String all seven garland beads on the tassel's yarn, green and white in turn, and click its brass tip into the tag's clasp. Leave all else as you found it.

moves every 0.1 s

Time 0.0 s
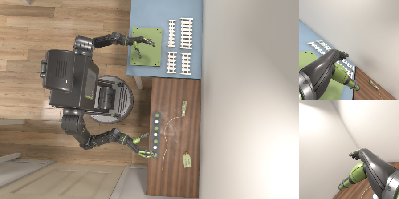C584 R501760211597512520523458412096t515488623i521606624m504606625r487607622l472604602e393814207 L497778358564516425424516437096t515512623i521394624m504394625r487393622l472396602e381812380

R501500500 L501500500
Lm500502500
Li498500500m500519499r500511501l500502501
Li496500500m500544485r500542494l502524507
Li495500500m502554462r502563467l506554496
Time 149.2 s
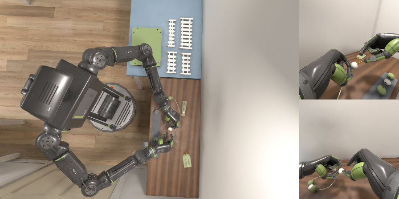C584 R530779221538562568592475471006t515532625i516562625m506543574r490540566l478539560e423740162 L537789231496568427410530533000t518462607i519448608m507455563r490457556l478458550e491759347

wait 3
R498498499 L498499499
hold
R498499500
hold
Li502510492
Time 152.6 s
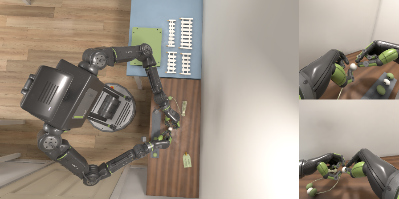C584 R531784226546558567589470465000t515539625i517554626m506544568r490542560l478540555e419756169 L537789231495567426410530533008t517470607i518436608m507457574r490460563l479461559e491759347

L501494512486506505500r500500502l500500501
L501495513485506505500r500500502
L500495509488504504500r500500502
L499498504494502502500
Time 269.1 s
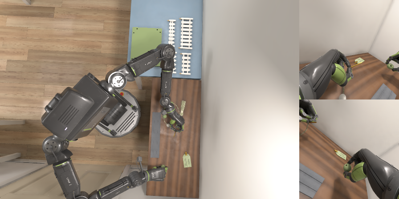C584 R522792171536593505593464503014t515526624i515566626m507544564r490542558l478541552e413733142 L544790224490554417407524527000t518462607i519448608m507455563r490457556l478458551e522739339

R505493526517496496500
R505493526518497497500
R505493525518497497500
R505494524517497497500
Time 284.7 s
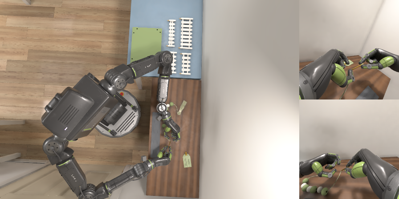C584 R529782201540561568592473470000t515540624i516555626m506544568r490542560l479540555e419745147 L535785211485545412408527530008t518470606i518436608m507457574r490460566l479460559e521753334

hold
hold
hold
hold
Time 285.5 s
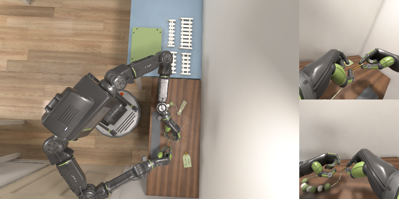C584 R529782201540561568592473470000t515540624i516555626m506544568r490542560l479540555e419745147 L535785212485545412408527530008t518470606i518436608m507457574r490460566l479461560e521753335

hold
hold
hold
L497503493500498501500t500499500i500502499
L496507487501497503500t500497499i500503498m500500498r500500498l500499498
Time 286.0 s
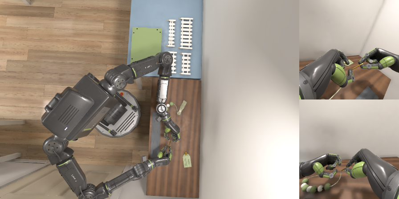C584 R529782202540561568592473470000t515540624i516555626m506544568r490542560l479540555e419745147 L535786210486545412408526528008t518470606i518437608m507457574r490460566l479461560e521754333

L497507487501496503500t500499499i500501499m499500500r500500499l500500499
L498505490501496502500t500498499i500502499m500500499r500500498l500500498
L498502494i500501500m500500498r500500497l500500498
Li500502500m500500497l501500498
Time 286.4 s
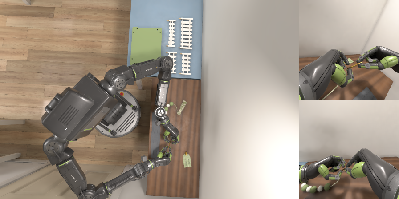C584 R529782201540561568592473470000t515540624i516555626m506544568r490542560l479540555e419745147 L534788206488546412406523525004t518467605i518439607m506457572r490460563l478461557e522758328

L498499500500500500500t500500501i500500501m500500502r500500502l500500502
Lm500500502r500500502l500500502
Lt499496501i500504501m500500503r500500503l500500502
hold
Lt500496500i501505500
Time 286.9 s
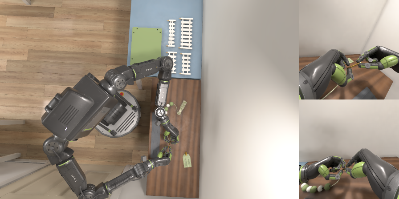C584 R529782201540561568592473470000t515540624i516555626m506544568r490542560l479540555e419745147 L534788206488546412406522525000t517464606i518442608m506457574r490460566l478461559e522758328

Li501505500
Li500505500
Lt500498500i500504500
Lt500500499i500502499
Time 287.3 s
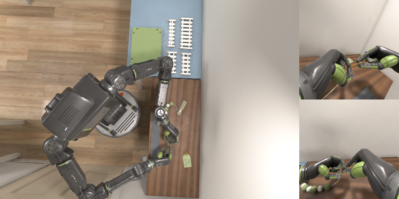C584 R529782201540561568592473470000t515540624i516555626m506544568r490542560l479540555e419745147 L534788206488546412406522525000t517463607i519447609m506457574r490460566l478461559e522758328

Lt501497497i501504496m500500498r500499498l501500498
Lt501493495i502507494m500500497r500500497
Lt501492495i502507495m500500497r500500497l501500497
Lt501492496i501508496m500500497r500500497
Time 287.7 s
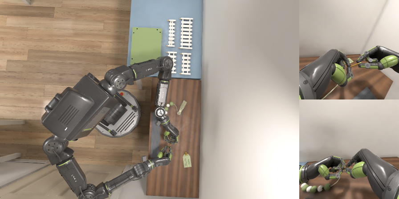C584 R529782201540561568592473470000t515540624i516555626m506544568r490542560l479540555e419745147 L534788206488546412406522525000t518462605i521448607m506457571r490460564l479461557e522758328

Lm500500497r500500497l501500498
Lm500500497r500500497l500500498
Rt500504499 Li498508495m500500497r500500497l500500498
Lm500500497l500499498
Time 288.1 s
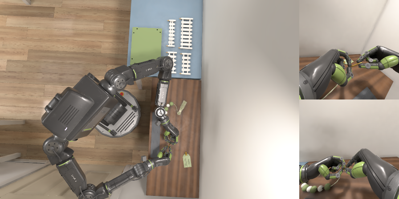C584 R529782202540561568592473470000t515539624i516555625m506544568r490542560l479540555e419745147 L534788206488546412406522525000t518461605i522448607m506457568r490460560l479461554e522758328

Lm500500497r500499497l500499498
Rt500505499
Lt501492496m500499498l500499498
Lr500499499
hold
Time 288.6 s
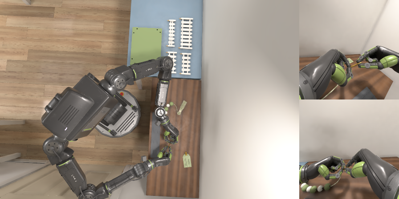C584 R529782201540561568592473470000t515539625i516555625m506544568r490542560l479540555e419745147 L534788206488546412406522525000t518462605i519449607m507456564r490459557l478459551e522758328

Lm500499499r500499499l500499499
hold
hold
Lr499499499 B502500504
B508501516
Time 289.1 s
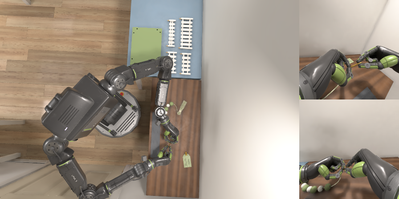C584 R530782202540561569592473471000t515539625i516555625m506544568r490542560l479540555e419745147 L535788207489546412406523524000t518462605i519449607m507455563r490458556l478458550e522758329

B517502533
B525502548
B531503558
L501500499 B534504564
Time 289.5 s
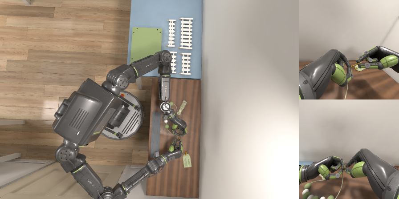C584 R548782214529561574595473485000t515539625i516555625m506544568r490542560l479540555e443744143 L552788219503546411403522509000t518462605i519449607m507455563r490457556l478458550e520758337

B535504565
B532504561
B527504552
B520503539
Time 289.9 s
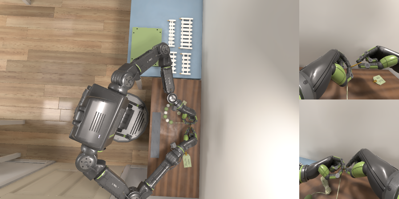C584 R566782232515561578596473503000t515539625i516555625m506544568r490542560l479540555e477745143 L569789238518546413403522492000t518462605i519449607m507455563r490457556l478458550e517758348

B511501522
hold
Rt501506498i500496499m500500501r500500501
hold
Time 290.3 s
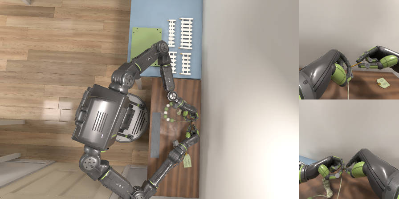C584 R567781234513561578596473505000t515540624i516555626m506544568r490542560l479540555e483745144 L570788240520546413403523490000t518462605i519449607m507455563r490457556l478458550e516758351

hold
hold
hold
hold
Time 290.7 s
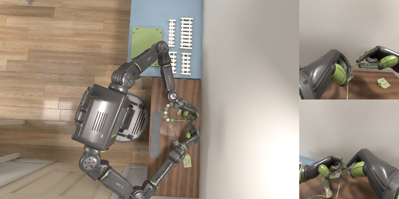C584 R568782234513561578596473505000t515540624i516556626m506544568r490542561l479540555e484744144 L571789240520546413403522489000t518462605i519449607m507455563r490457556l478458550e516758350

hold
L498498500
hold
Rt501503499
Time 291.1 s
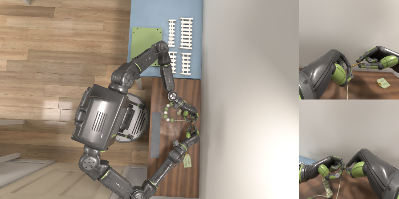C584 R567782234513561578596473505000t515540624i516556626m506544568r490542561l479540555e484745144 L571788240520546413403522489000t518462605i519449607m507455563r490457556l478458550e516758350

Rt500501500i500498500 L499499499
Rt500499500i500501500
Rt500498500i500503500
Rt500496500i499505500
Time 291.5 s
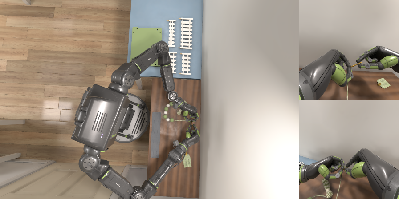C584 R568782234513561578596473505000t515538624i516557626m506544569r490542561l479540555e484745144 L571788240520546413403522489000t518462605i519449607m507455563r490457556l478458550e516758350

Rt500494500i499506500m500500502r500500502l500500502
Ri499503500r500499503
Ri500501499m500500502r500498503
Rm500500502r500499503l500500502
Rm500500502
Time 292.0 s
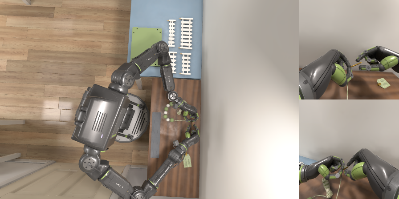C584 R568782234513561578596473505005t515533624i516560625m506544572r490540565l479540558e484745144 L571788240520546413403522490000t518462605i519449607m507455563r490457556l478458550e516758350

Rm500500502
Rr500500501l500499501
R498498499m500500501
R498494490m500499501 L498503498504499501500
R497490478499500501500l500500501 L496508496508498501500
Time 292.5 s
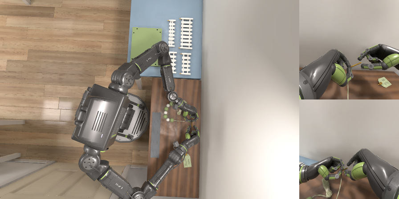C584 R567780232513561578596473505005t515533624i516561625m506544574r490540566l478539559e483743143 L570790240521550416403522489000t518462605i519449607m507455563r490457556l478458550e516757350

R497497467499499503500 L495509490512497502500
R497506460498499504500 L494508484515496502500
R499510453497499505500 L493507481517497503500
R498512453497499505500e503463506 L493507480517497503500
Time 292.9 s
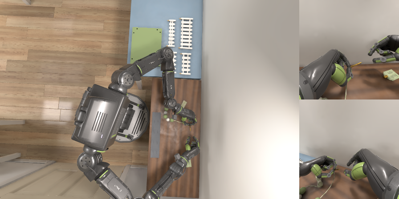C584 R567783213508564576598479507005t515533624i516561625m506543574r490540566l478539560e484721141 L568795233522568430403520490000t518462605i519449607m507455563r490457556l478458550e523758342

R498512454497499505500e499483501 L493507480516496503500e521503466
R497514455497499506500e497496498 L492507480516496503500e520502462
R498513455497498505500e497501497 L493507480517496502500
R498513456497498505500e496508495 L493508479517496502500
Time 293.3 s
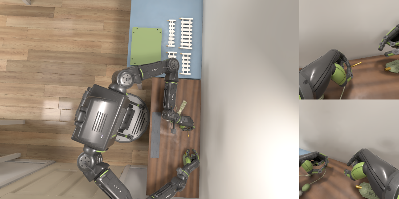C584 R566790193502568574599487510005t515533624i516561625m506543574r490540566l478539560e483717140 L565799225522584451402519489000t518462605i519449607m507455563r490457556l478458550e531760326

R498513456497499505500e495511494 L494509477517496503500
R498513456498499505500e497514496 L495510475516497503500
R498516464498499505500e499519498 L496513473513497502500
R498522474498499504500e499525499 L497515472510497501500e503505473
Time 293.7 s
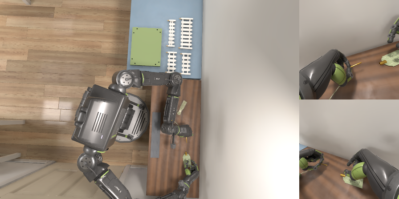C584 R565797176495570571599495512005t515533624i516561625m506543574r490540566l478539560e481723138 L563806214520594471402517488000t518462605i519449607m507455563r490457556l478458550e536762305

R498522490498500502500e500526500 L499515474507499501500e498506462
R498520504e500522501 L501514475e497506468
R498513507 L501514478e496506475
R499503504500500500500 L502511482
